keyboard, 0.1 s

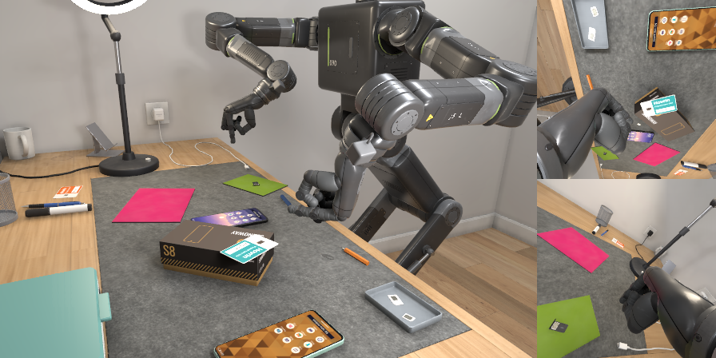R -97 265 1120, -18 98 -9, -98 -19 -11, 0, tips 21 44 80, 18 48 125, 6 44 74, -10 40 66, -22 39 60. L 45 261 617, -82 41 41, -43 -90 4, 0, tips 21 -44 81, 17 -48 124, 6 -43 75, -10 -40 67, -22 -39 60. Camera 377, 0 32 95, 100 -1 0

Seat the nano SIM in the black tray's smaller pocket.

L> a1 r1 k3 e3
